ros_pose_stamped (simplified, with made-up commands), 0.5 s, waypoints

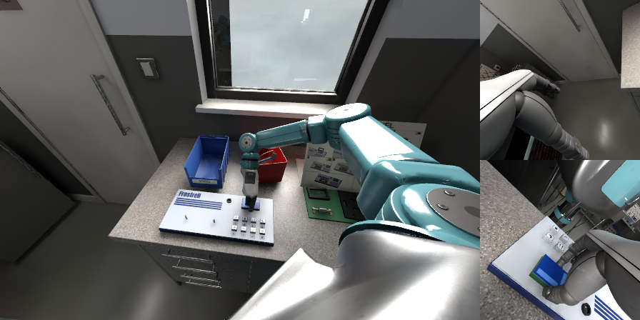R 360 -293 45, -2 1 -100, -72 69 2, 24, tips 15 20 124, 15 74 126, 7 44 63. L 419 320 352, 0 0 -100, -100 0 0, 96, tips 15 12 123, 21 -106 124, 4 -106 125. Base. Head -37 41. Camera 104 -50 565, 60 -45 -66, -60 -80 0
right_pose: {position: {x: 0.3605, y: -0.2934, z: 0.0451}, orientation: {x: 0.391, y: -0.920, z: -0.009, w: 0.006}}
right_gripper: {position: 0.0244}
right_thumb: {thumb_x: 0.0150, thumb_y: 0.0196, thumb_z: 0.1242}
right_index: {index_x: 0.0151, index_y: 0.0738, index_z: 0.1258}
right_middle: {middle_x: 0.0068, middle_y: 0.0444, middle_z: 0.0630}
left_pose: {position: {x: 0.4190, y: 0.3204, z: 0.3518}, orientation: {x: 0.707, y: -0.707, z: 0.000, w: 0.000}}
left_gripper: {position: 0.0960}
left_thumb: {thumb_x: 0.0152, thumb_y: 0.0120, thumb_z: 0.1231}
left_index: {index_x: 0.0212, index_y: -0.1057, index_z: 0.1242}
left_middle: {middle_x: 0.0041, middle_y: -0.1062, middle_z: 0.1253}
base: {forward: 0.0000, left: 0.0000, turn_left: 0.000}
head: {pan: -0.643, tilt: 0.719}

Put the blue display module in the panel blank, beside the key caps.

right_pose: {position: {x: 0.3571, y: -0.3003, z: 0.0647}, orientation: {x: 0.391, y: -0.920, z: -0.010, w: 0.006}}
right_gripper: {position: 0.0431}
right_thumb: {thumb_x: 0.0149, thumb_y: 0.0043, thumb_z: 0.1242}
right_index: {index_x: 0.0151, index_y: 0.0890, index_z: 0.1253}
right_middle: {middle_x: 0.0068, middle_y: 0.0434, middle_z: 0.0690}
left_pose: {position: {x: 0.4188, y: 0.3203, z: 0.3509}, orientation: {x: 0.707, y: -0.707, z: 0.000, w: 0.000}}
head: {pan: -0.635, tilt: 0.717}
